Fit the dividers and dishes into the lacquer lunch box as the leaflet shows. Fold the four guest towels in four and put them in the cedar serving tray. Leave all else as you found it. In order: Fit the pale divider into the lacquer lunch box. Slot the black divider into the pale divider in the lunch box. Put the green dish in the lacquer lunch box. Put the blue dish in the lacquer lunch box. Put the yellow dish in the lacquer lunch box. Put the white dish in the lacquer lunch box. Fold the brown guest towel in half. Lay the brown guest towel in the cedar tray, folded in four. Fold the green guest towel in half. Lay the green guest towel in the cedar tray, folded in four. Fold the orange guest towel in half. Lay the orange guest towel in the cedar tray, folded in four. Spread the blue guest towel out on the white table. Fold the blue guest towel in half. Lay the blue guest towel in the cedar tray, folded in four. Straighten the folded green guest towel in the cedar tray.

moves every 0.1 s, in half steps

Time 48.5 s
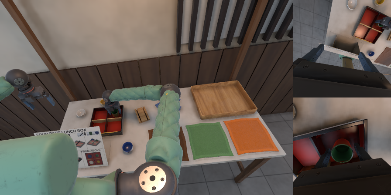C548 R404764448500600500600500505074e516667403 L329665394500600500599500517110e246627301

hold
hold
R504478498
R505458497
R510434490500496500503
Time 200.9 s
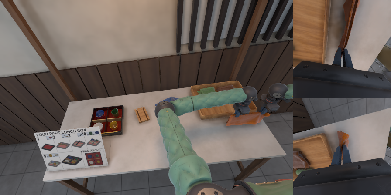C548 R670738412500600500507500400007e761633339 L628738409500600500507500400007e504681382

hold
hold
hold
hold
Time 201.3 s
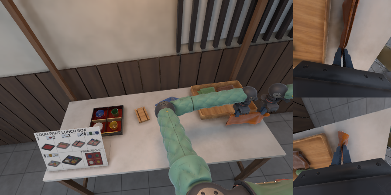C548 R670738412500600500507500400007e761633339 L628738409500600500507500400007e504681382

hold
hold
hold
hold
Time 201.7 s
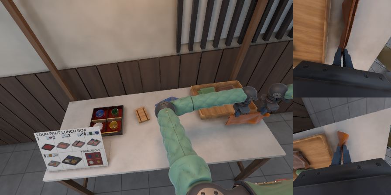C548 R670738412500600500507500400007e761633339 L628738409500600500507500400007e504681382

hold
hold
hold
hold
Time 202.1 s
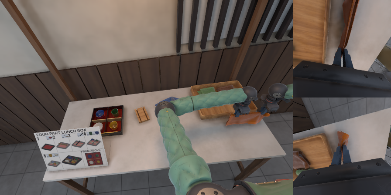C548 R670738412500600500507500400007e761633339 L628738409500600500507500400007e504681382

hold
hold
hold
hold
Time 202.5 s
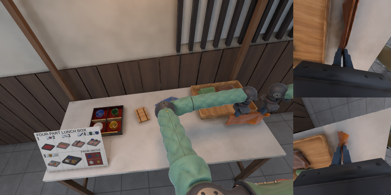C548 R670738412500600500507500400007e761633339 L628738409500600500507500400007e504681382

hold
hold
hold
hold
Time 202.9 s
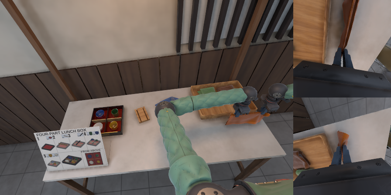C548 R670738412500600500507500400007e761633339 L628738409500600500507500400007e504681382

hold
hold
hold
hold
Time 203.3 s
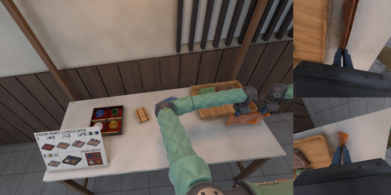C548 R670738412500600500507500400007e761633339 L628738409500600500507500400007e504681382

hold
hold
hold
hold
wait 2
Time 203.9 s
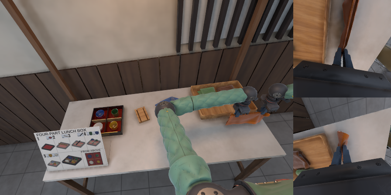C548 R670738412500600500507500400007e761633339 L628738409500600500507500400007e504681382

Re496516505 Le510502500
Re500530500 Le510502500
Re498540499
Re498540499
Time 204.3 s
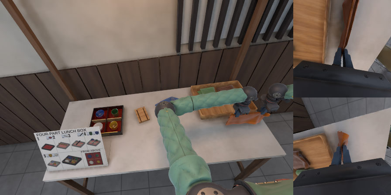C548 R670738412500600500507500400007e762637337 L628738409500600500507500400007e504681382

Re500538497
Re501536496
Re497540498
Re497540498
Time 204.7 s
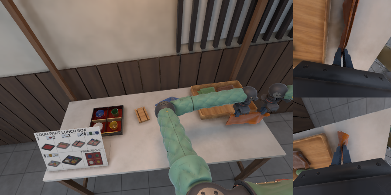C548 R670738412500600500507500400007e763644334 L628738409500600500507500400007e504681382

Re497538498
Re497536498
Re498534496
Re494540498
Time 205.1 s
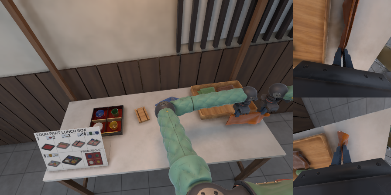C548 R670738412500600500507500400007e764651332 L628738409500600500507500400007e504681382

Re495538496
R498498499e494538498
Re494536498
Re492542497
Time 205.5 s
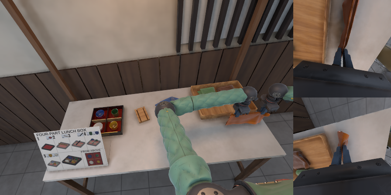C548 R670738412500600500507500400007e763658330 L628738409500600500507500400007e504681382

Re492540497
Re492538497
Re492536497
Re491542495
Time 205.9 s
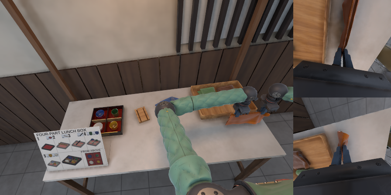C548 R670738412500600500507500400007e763665327 L628738409500600500507500400007e504681382

Re489544494
Re488544496
Re488542496
Re487546494
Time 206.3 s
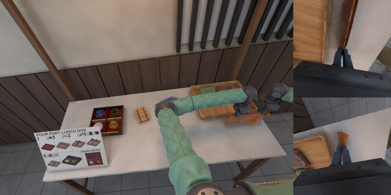C548 R670738412500600500507500400007e762673325 L628738409500600500507500400007e504681382

Re485544496
Re484546495
Re484548495
Re481550495
